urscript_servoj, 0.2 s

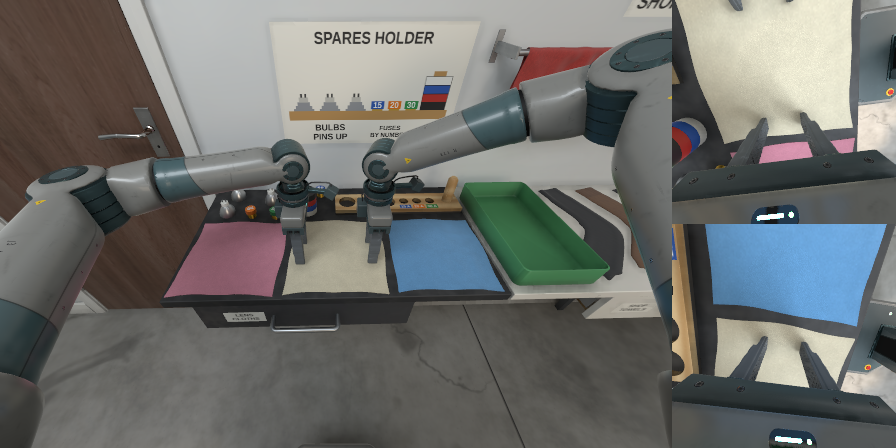R joints 111 19 -126 100 -73 60 -21, 602 -92 816, 0 0 -100, -100 -1 0, 60. L joints 85 27 -88 100 85 -91 -16, 599 93 815, 0 0 -100, -100 -1 0, 60. Torso joints 594. Base. Head 0 42. Camera 140 1 1326, 74 0 -67, 0 -100 0
servoj([1.9368, 0.3395, -2.2012, 1.7384, -1.2719, 1.0427, -0.3698]) # right
rq_move(136) # right
servoj([1.4790, 0.4722, -1.5278, 1.7514, 1.4856, -1.5866, -0.2862]) # left
rq_move(136) # left
set_torso([0.594])
set_base([0.000, 0.000, 0.0000])
set_head([0.0016, 0.7341])

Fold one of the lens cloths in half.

servoj([1.9193, 0.3451, -2.1848, 1.7355, -1.2908, 1.0551, -0.3634]) # right
servoj([1.4746, 0.4720, -1.5300, 1.7508, 1.4809, -1.5830, -0.2861]) # left
